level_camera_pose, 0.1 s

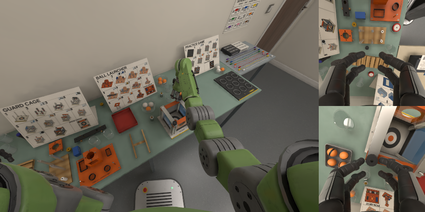R 130 665 557, 0 100 0, -65 0 -76, 32, tips 18 -24 147, 18 24 147, -18 23 147, -18 -23 146. L -627 550 85, 1 100 0, 52 0 -86, 30, tips 18 23 146, 18 -23 147, -18 -23 147, -18 23 146. Base. Camera 834, 0 81 58, 100 0 0
R533666389500600500435500424032t500500500i500500500m500500500r500500500 L343638271501600500552500414030t500500500i500500500m500500500r500500500 B500500500

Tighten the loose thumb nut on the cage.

R532666387501600500478500402031r500501500 L343638271501600500552500414031m500501500
